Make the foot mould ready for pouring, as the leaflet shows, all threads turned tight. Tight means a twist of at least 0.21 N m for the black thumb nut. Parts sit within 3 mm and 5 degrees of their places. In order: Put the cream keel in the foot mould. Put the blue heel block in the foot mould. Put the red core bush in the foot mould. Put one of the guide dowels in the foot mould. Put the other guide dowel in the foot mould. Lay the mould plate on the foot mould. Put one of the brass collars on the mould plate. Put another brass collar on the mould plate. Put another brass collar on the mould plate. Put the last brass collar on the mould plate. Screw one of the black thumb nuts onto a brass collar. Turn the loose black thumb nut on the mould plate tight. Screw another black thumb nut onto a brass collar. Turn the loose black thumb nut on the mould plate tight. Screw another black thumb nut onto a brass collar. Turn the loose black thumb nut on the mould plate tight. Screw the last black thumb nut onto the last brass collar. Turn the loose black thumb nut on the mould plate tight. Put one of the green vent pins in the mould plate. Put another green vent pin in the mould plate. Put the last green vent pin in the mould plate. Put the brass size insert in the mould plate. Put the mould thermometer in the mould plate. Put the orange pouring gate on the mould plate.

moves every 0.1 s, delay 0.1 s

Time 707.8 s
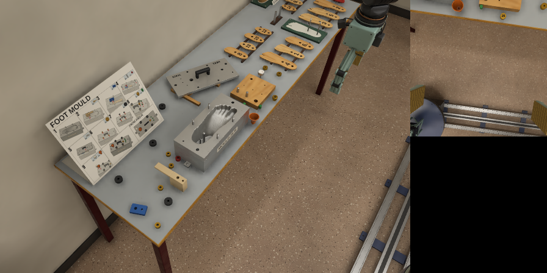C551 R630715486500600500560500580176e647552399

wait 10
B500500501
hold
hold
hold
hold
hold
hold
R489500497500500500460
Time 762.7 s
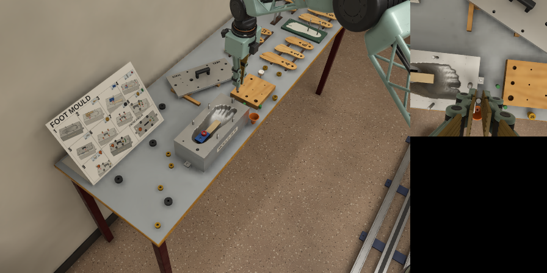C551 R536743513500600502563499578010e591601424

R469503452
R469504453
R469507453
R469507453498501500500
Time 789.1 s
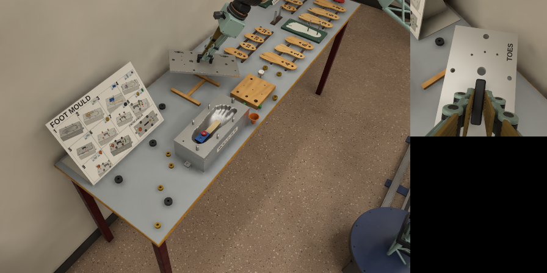C551 R507755572450586498493499600017e627624506

R501475491499517500500
R500480491499518501500
R498484491499518500500
R496489490499518500500
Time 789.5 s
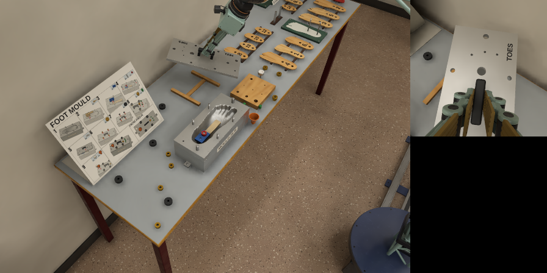C551 R507746569451587511520499598017e628611497

R497492489500517500500
R496494488500516501500
R497494487500515501500
R497494487500513500500
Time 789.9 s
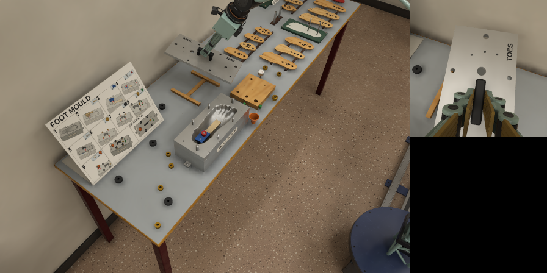C551 R506744565455586523545500589017e625606489

R497495489500511500500
R498495489500509501500
R499495489500509501500
R499495487500510500500
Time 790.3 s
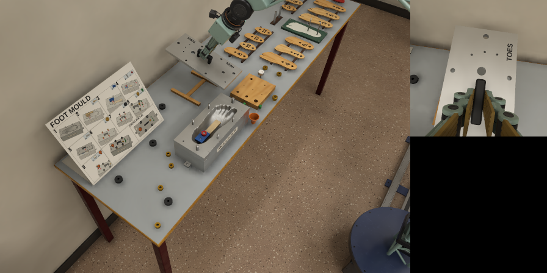C551 R505744560460587530561500580017e622604482

R500496482500512500500
R501496479500514500500
R501495475501516501500
R501495472501517500500
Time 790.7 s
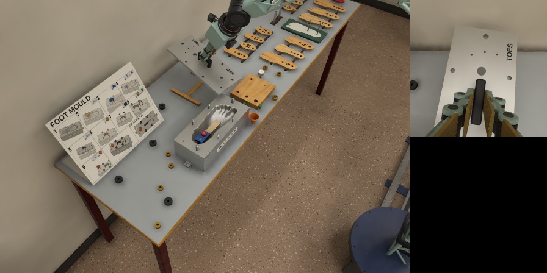C551 R505744554467587537574500567017e619603476

R502494468500518499500
R502495466500518499500
R502495465501518501500
R501497458499520503500
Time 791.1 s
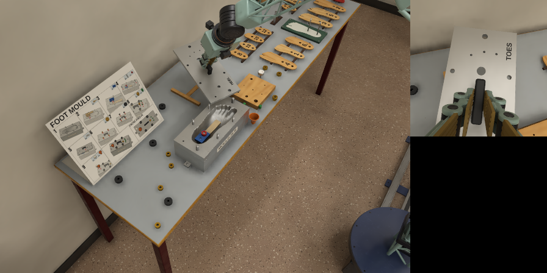C551 R506744544477587543587499549018e613603465

R499497456498522503500
R499500456498522503500
R498497453498523503500
R498498451498523503500
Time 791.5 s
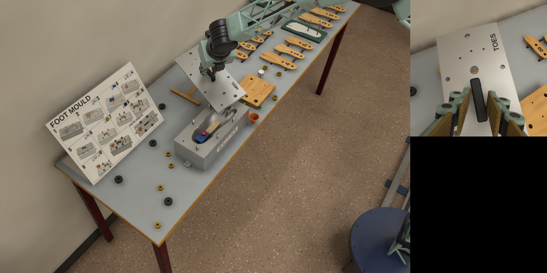C551 R509744529491586551597497523033e608604454

R496501450497524504500
R497500451498524505500
R499508456498523505500
R504503457497522502500
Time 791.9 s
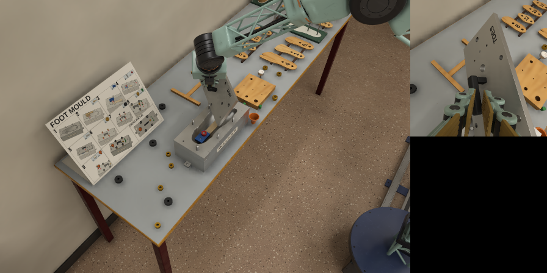C551 R508742511504585553600498494009e602608442

R502510463497521501500
R502508476497514501500
hold
R500507500
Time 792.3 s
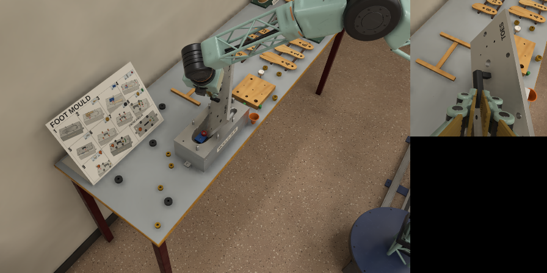C551 R510742496516586549595500468009e598613435

R500500500500500500500
hold
hold
hold
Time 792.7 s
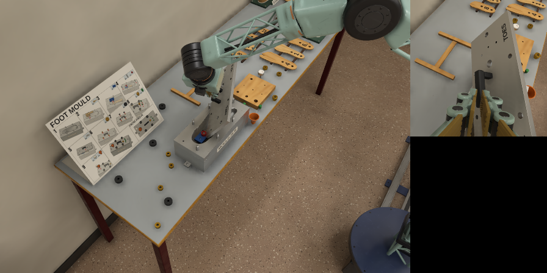C551 R510742496516586548595501467008e598613435

hold
hold
R500501500
hold
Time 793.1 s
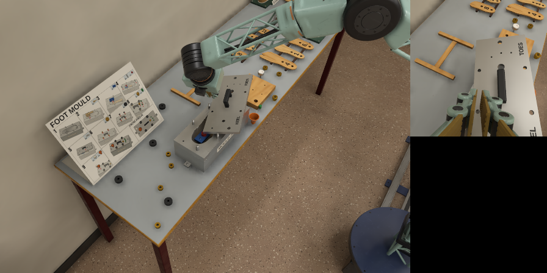C551 R510742496516586548595500467008e598613435

R500500501499500500526
R504499503495500499500
R508498507490500497500
R511498510485499496500
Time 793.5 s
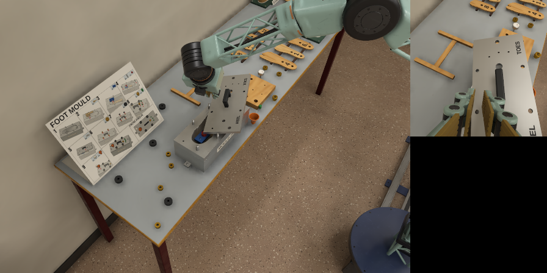C551 R510742496516587547595500467016e598613436

R513499511481499496500
R515501512480499496500
R515503513479499496500
R514506512479499495500
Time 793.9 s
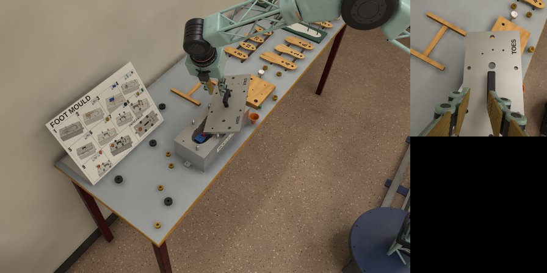C551 R516741501521594526595487470034e601614448

R514507512479500495500
R512508510483500496500
R510507508487500497500
R506504504492500498500
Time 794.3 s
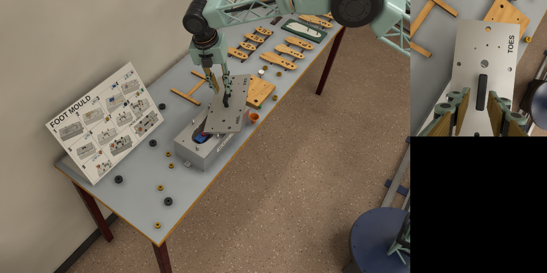C551 R521744505527596502594474477034e602623463

hold
hold
hold
hold
